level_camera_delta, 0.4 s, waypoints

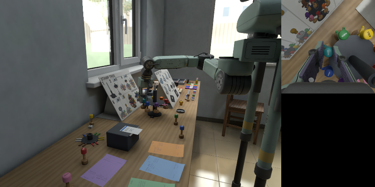R 19 321 1103, -10 96 25, 92 -1 39, 23. Base. Camera 436, 0 25 97, 100 0 0

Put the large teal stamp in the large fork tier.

R501502500500500500477 B500500500
